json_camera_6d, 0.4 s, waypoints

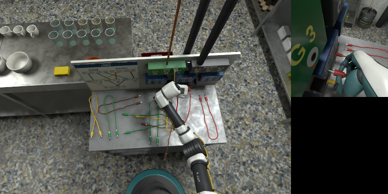R 188 -58 1084, -22 -11 97, 97 11 23, 3, tips 17 34 106, 18 58 108, 6 46 62, -10 43 56, -22 42 51. Base. Camera 2003, -1 -36 -93
{"arm": {"position": [0.188, -0.058, 1.084], "rotation": [0.135, -0.987, -0.085, 0.966, 0.112, 0.233], "gripper": 0.003, "thumb": [0.017, 0.034, 0.106], "index": [0.018, 0.058, 0.108], "middle": [0.006, 0.046, 0.062], "ring": [-0.010, 0.043, 0.056], "little": [-0.022, 0.042, 0.051]}, "base": [0.000, 0.000, 0.000]}

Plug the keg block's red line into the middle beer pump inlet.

{"arm": {"position": [0.188, -0.055, 1.083], "rotation": [0.134, -0.987, -0.085, 0.966, 0.111, 0.232], "gripper": 0.000, "thumb": [0.021, 0.057, 0.092], "index": [0.023, 0.037, 0.093], "middle": [0.006, 0.046, 0.062], "ring": [-0.010, 0.043, 0.055], "little": [-0.022, 0.042, 0.050]}, "base": [0.000, 0.000, 0.000]}
